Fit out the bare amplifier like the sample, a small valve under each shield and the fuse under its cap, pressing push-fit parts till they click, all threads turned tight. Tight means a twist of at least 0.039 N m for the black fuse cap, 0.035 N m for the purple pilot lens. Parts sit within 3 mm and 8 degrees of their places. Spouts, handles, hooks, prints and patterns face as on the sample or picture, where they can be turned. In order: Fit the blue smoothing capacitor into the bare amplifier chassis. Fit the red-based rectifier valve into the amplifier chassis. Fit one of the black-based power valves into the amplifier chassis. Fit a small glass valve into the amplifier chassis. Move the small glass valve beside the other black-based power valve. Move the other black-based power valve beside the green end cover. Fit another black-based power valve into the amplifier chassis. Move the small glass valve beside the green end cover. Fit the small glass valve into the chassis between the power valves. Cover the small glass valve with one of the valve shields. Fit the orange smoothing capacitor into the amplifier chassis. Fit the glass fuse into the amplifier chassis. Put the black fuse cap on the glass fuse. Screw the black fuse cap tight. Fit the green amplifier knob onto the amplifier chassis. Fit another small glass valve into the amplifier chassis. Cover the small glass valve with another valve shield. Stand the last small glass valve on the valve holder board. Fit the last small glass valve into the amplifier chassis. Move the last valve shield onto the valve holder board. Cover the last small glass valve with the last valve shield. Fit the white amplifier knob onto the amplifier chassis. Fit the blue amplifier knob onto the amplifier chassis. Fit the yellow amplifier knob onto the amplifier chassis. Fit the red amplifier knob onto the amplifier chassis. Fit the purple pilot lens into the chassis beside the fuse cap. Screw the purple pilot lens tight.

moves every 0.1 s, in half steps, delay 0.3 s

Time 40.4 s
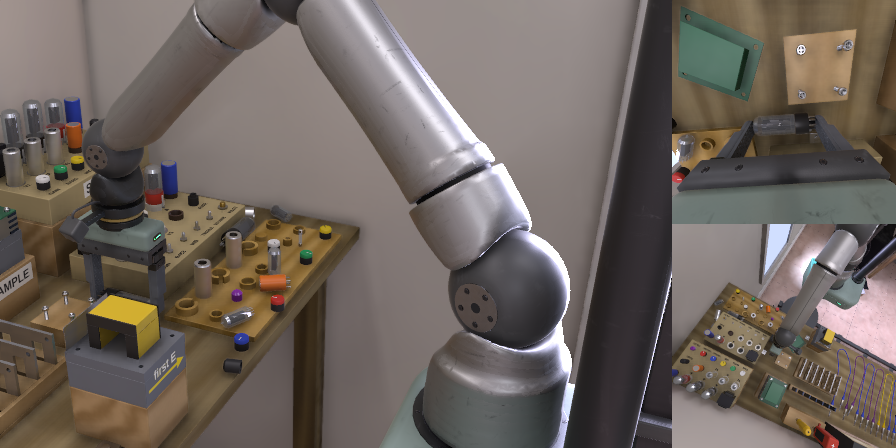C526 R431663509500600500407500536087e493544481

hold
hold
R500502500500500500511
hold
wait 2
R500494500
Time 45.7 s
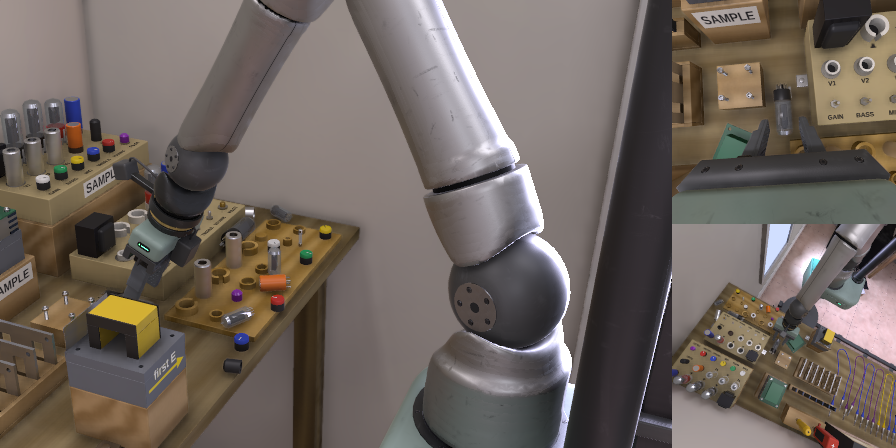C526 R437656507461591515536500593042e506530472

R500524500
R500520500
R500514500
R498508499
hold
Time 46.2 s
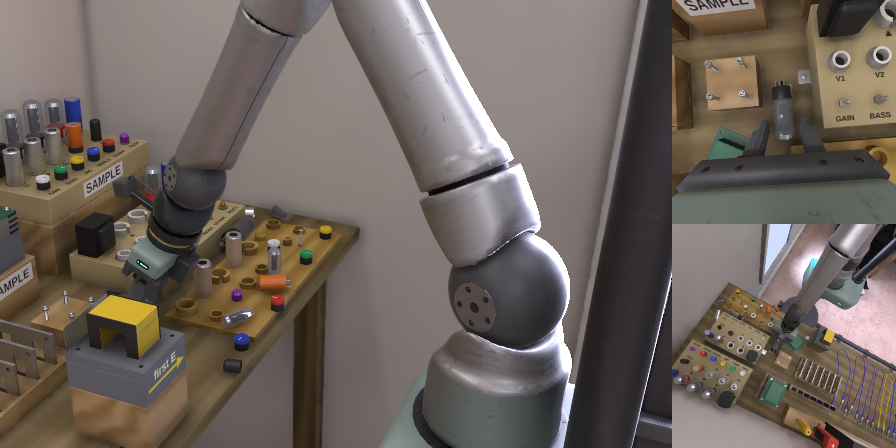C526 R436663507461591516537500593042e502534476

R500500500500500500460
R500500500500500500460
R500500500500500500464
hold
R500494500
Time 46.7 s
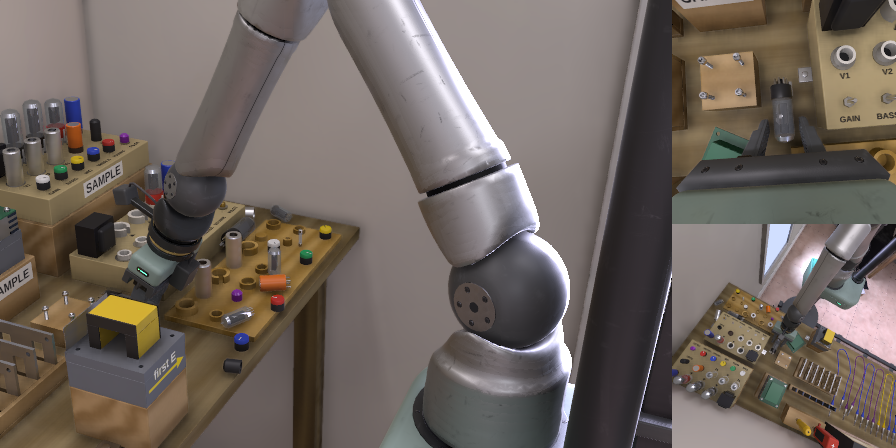C526 R436665507461591516537500593036e502535477

R500482500
R500460500
R500438500
R500422500
R500416500
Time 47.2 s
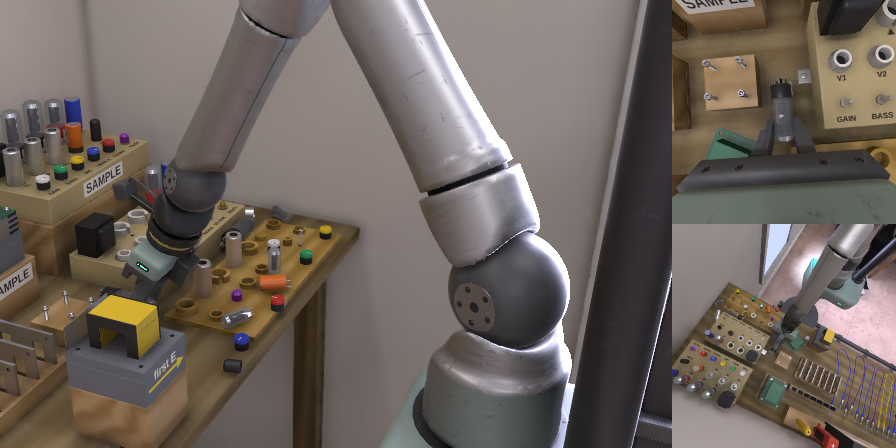C526 R436662507461591516537500593026e502534475

R498414506493506503500
R494412513483516508500
R488418526471528512500
R483430537459540516500
R479450544448546519500
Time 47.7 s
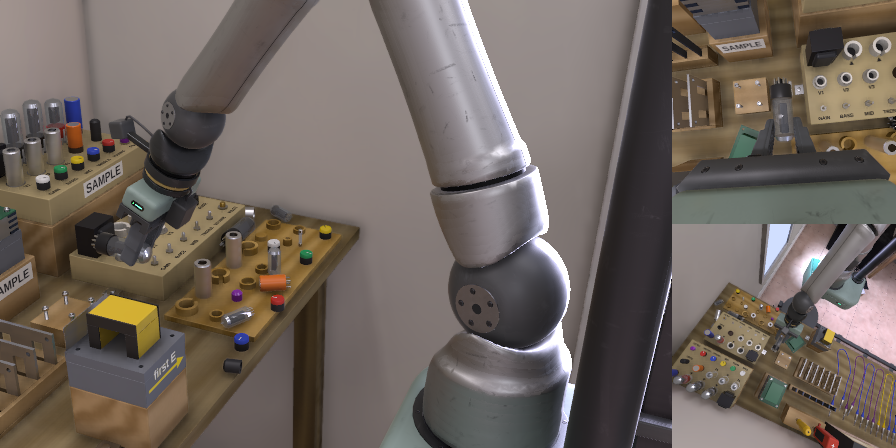C526 R435637508459590513542507590026e514523463

R478472545443548518500
R478486545442548513500
R480494546440546509500
R481498547437544505500
R481498547437542502500
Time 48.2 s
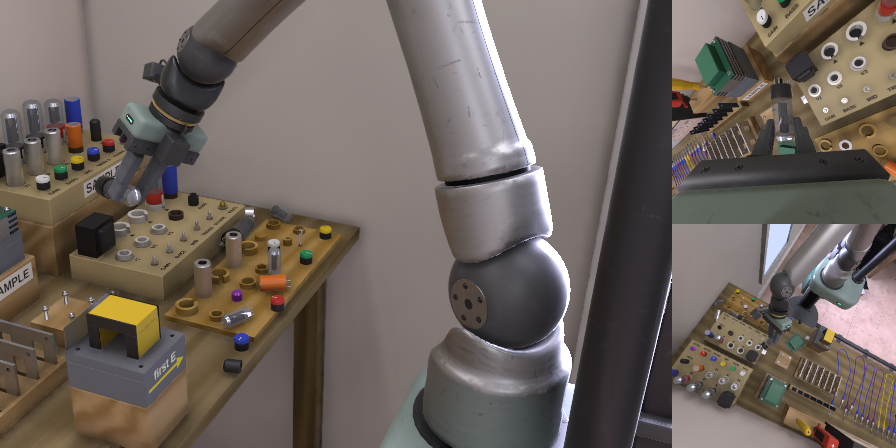C526 R430625520447584490570550551026e516526473

R480496546435542498500
R481496545434540495500
R481496545433536493500
R481496547431534489500
R481498547432532484500
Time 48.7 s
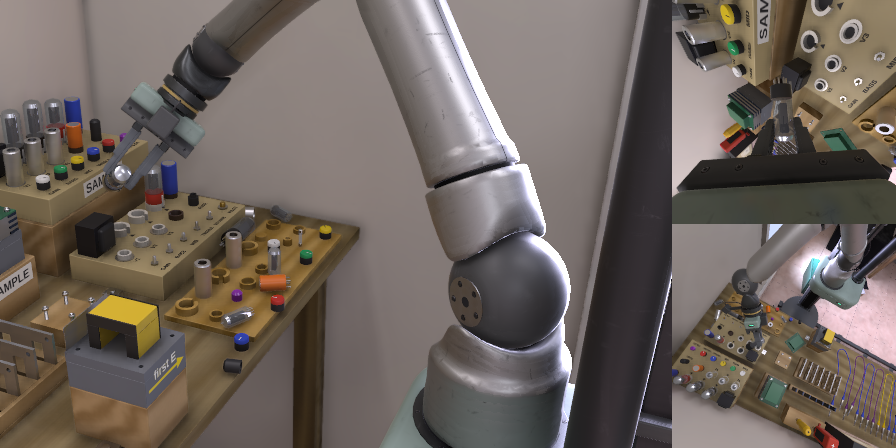C526 R425624532438570465578561483026e510539490

R482504546431528482500
R483518541434524481500
R485540538443520482500
R489546528459514486500
R495538516477508492500
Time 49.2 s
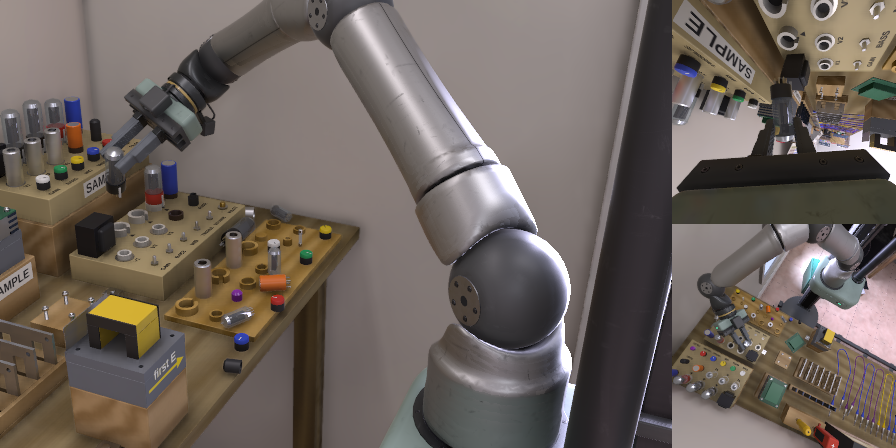C526 R420625545434550444572520433026e504563507

R498524506491504496500
hold
hold
hold
R500508500
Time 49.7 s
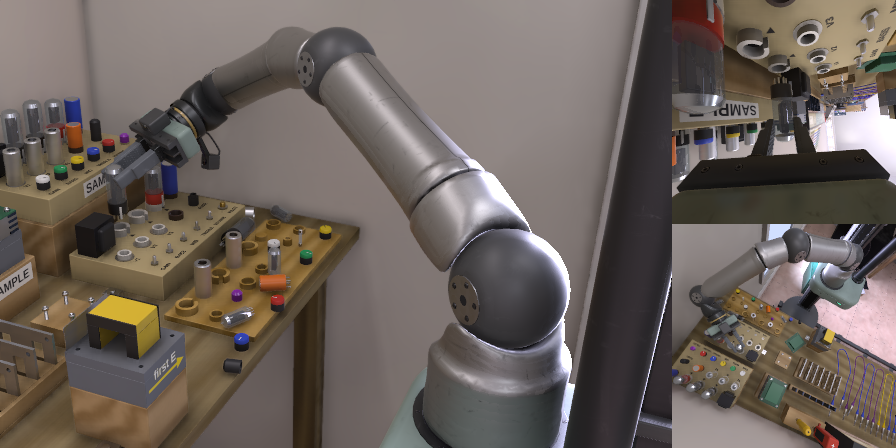C526 R419633549433542439568500426026e502577513

R499514502
R499516502499500502500
R500514500
R500512500
R500508500
R500504500
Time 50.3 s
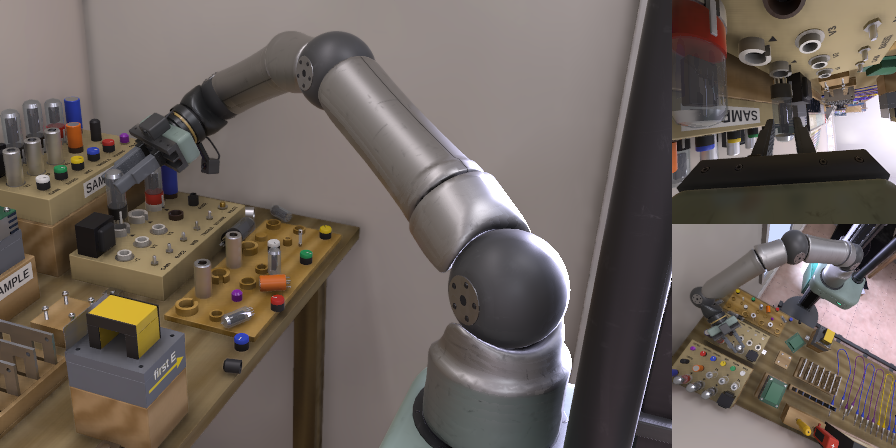C526 R419636549433542439568500426026e502579514

hold
hold
R500502500500500500510
hold
hold
hold
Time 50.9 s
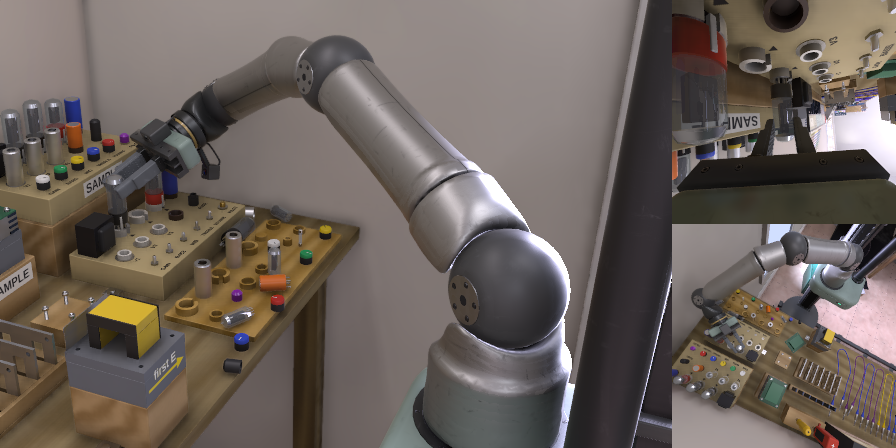C526 R419637549433542439568500426026e502580514

R500492500
R500480500
R500460500
R500436500
R500428500510498499500
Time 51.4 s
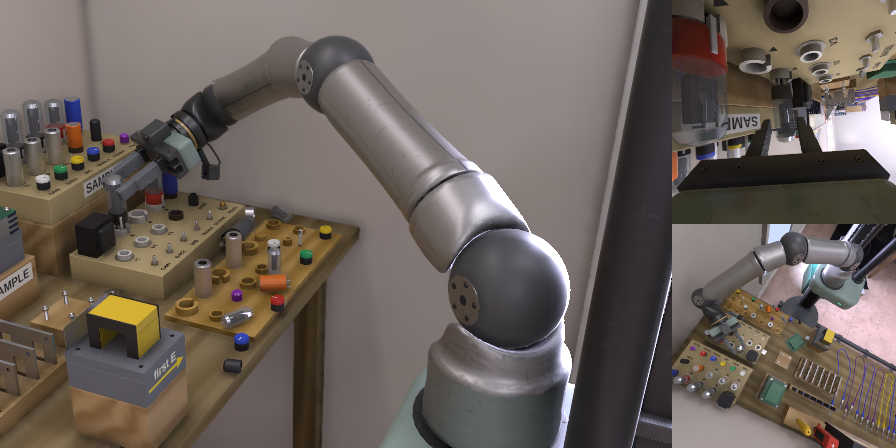C526 R419637550433542439568500426036e502579514

R500434500526496500500
R498454499542494501500
R497478501560490499500
R497498501572484496500
R499506502576480492500
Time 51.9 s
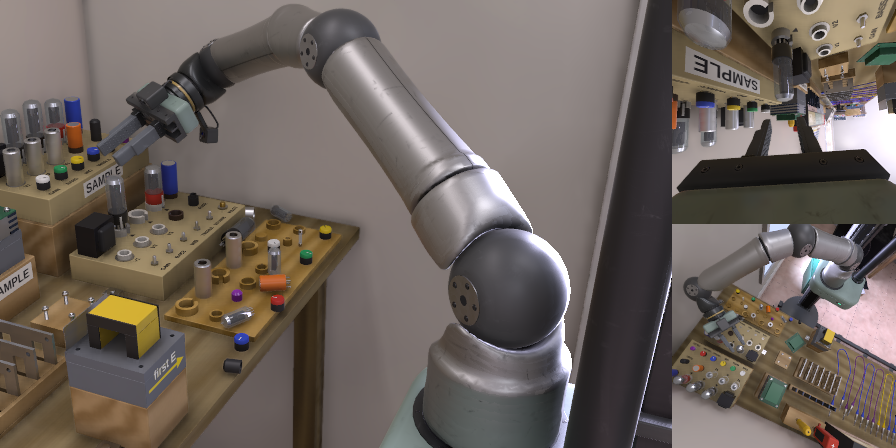C526 R418620550434550444569510428036e503564508

R501508506574476488500
R501506506573474483500
R502506504571472479500
R503504502568468475500
R504504505566466468500
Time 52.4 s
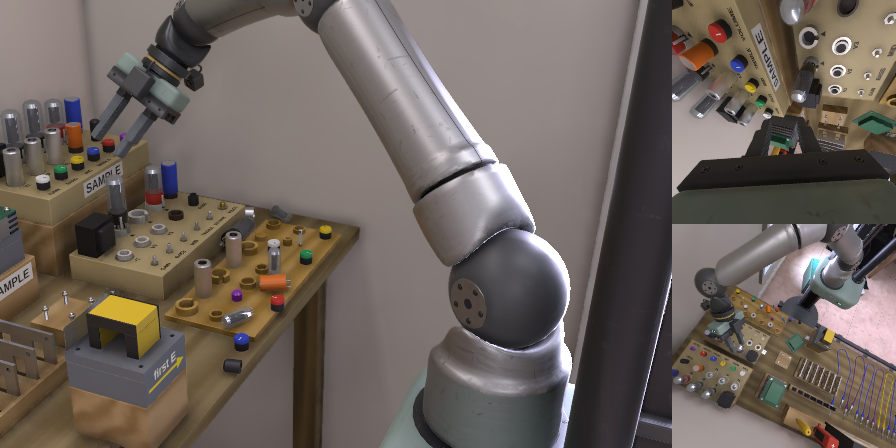C526 R418620550444579474580542457036e501549494

R502502504563466462500
R502510504555468459500
R502524504547472461500
R503534502534478470500
R501532498519488481500
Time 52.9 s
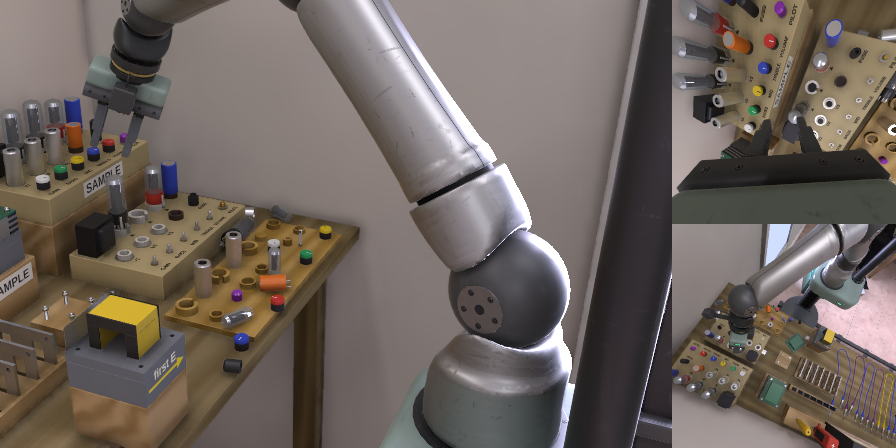C526 R419621551472594521596525515036e491539473

R502524501509496489500
hold
R500504500
hold
hold
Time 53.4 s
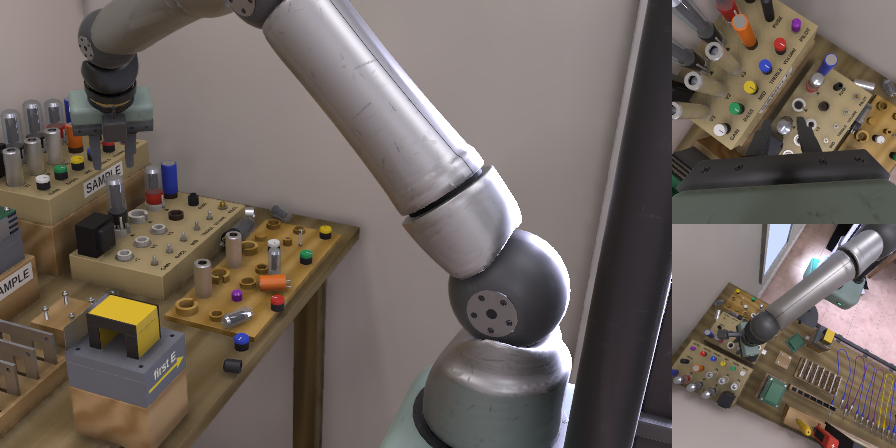C526 R420628552487591538595500532036e484542467

R500510500
R502522501
R502530501
R502532501
R500532500
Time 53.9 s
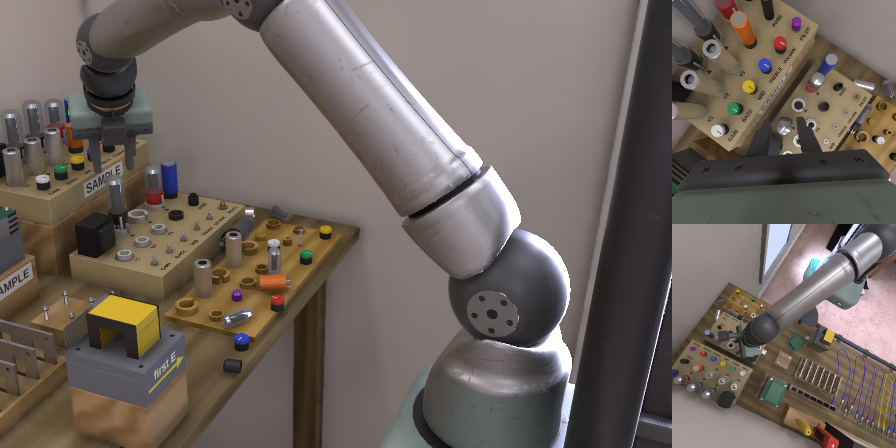C526 R420630552487591538595500532036e484543468

R500528500
R500520500
R500514500
hold
R500502500500500500464
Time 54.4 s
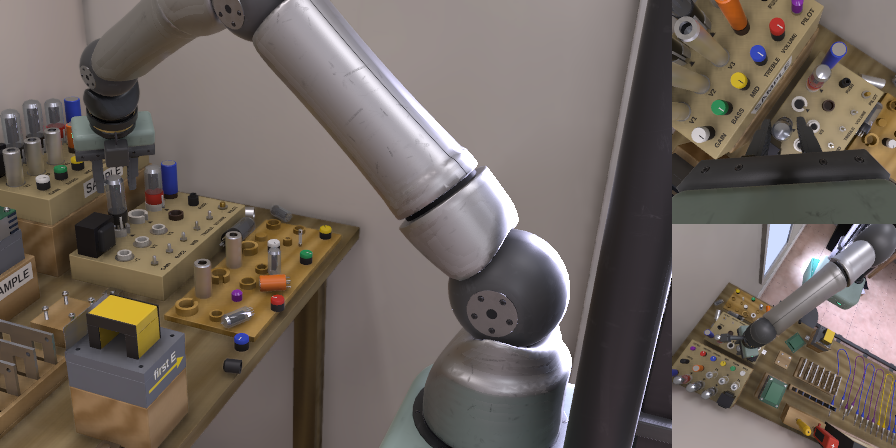C526 R420638552487591538595500532036e482545469

hold
hold
hold
R498500499500496500500
R498500499500478500500
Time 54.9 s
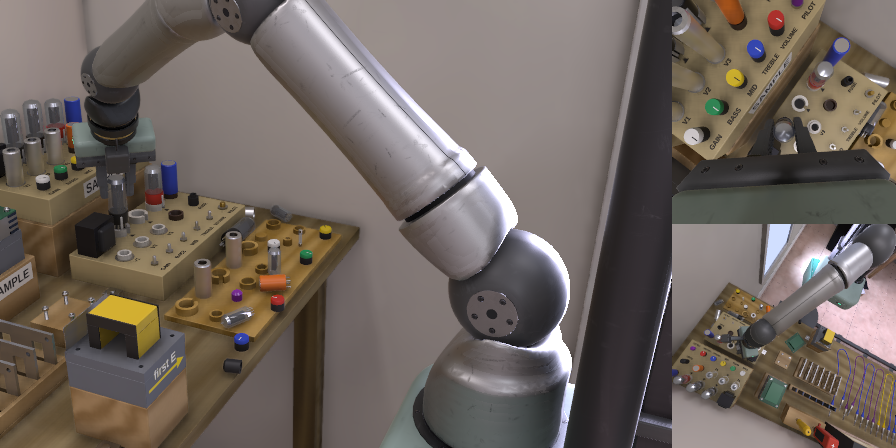C526 R420639552487591538595500532026e482546469

R498500499500456500500
R500500500499436502500
R498500499499424502500
R498500499500430500500
R498498499500446500500
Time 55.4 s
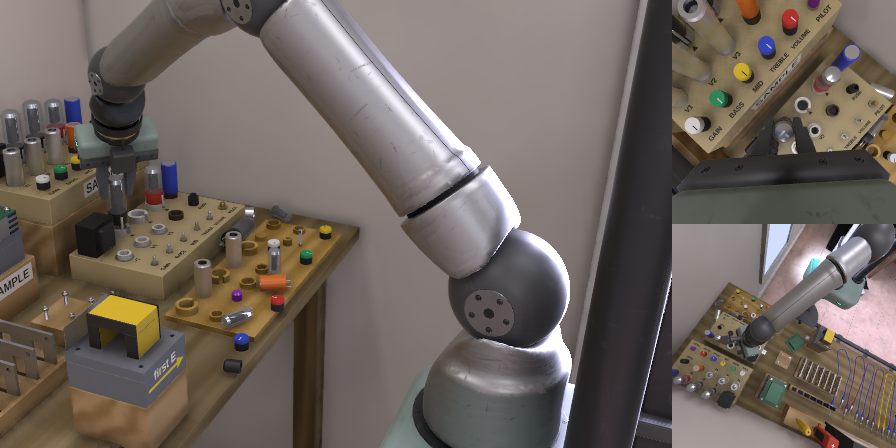C526 R420640552481591536588500547026e485544472

R498500499500470500500
R501504498
R499516497500498500500
R500528500
R498542499
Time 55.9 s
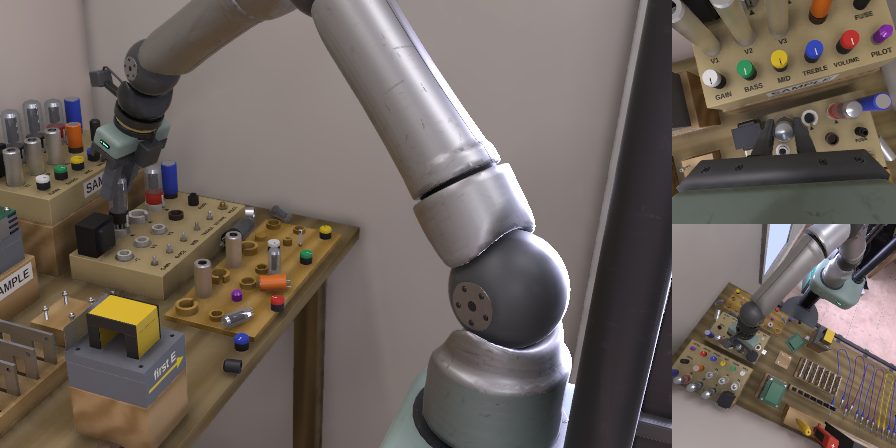C526 R419639552465591521551500586026e499543486

R498546499
R500550500
hold
hold
R499528502
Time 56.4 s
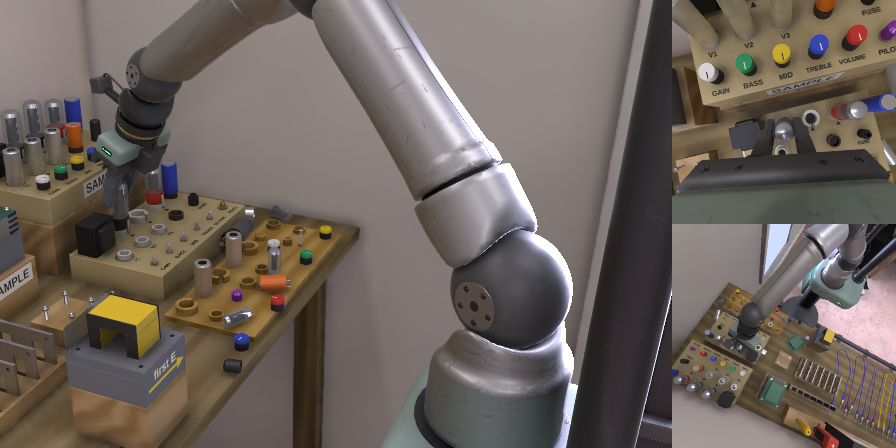C526 R419642551465591522550499586026e498544487

R499508502
R500504500
R500502500500502500510
R500502500500502500509
hold
hold
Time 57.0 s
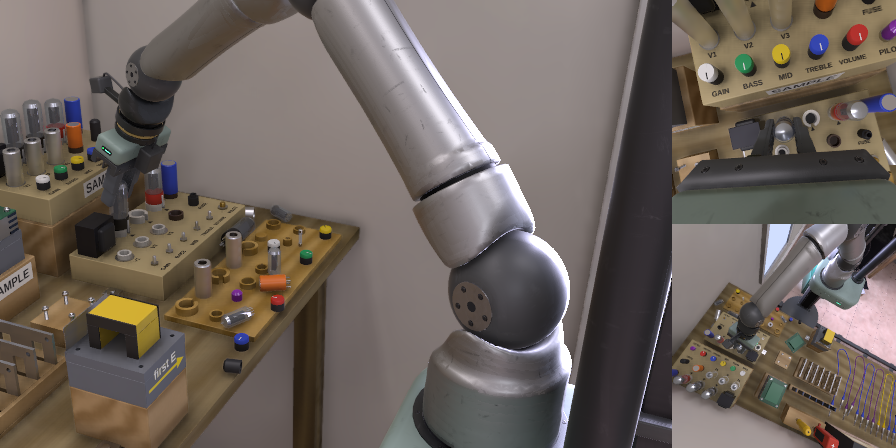C526 R419642551465591521550500586026e498544486

hold
R500490500
R500476500
R500454500
R506440499498500499500
